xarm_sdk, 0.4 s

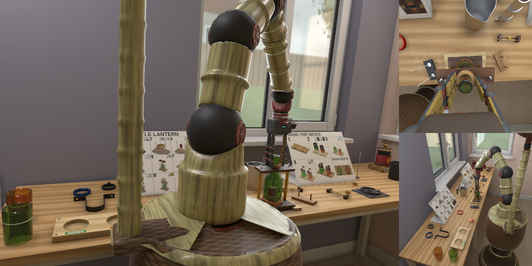R 422 -440 201, 1 -1 -100, 4 -100 1, 48. Base. Camera -538 235 486, 93 -32 -16, -32 -95 6
arm.set_servo_cartesian([422.4, -440.0, 200.7, 179.6, -0.3, 2.5])
arm.set_gripper_position(310)
base.move(0.0, 0.0, 0.0)

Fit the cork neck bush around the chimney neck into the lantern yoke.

arm.set_servo_cartesian([423.4, -439.2, 197.3, 179.8, -0.2, 2.5])
arm.set_gripper_position(245)
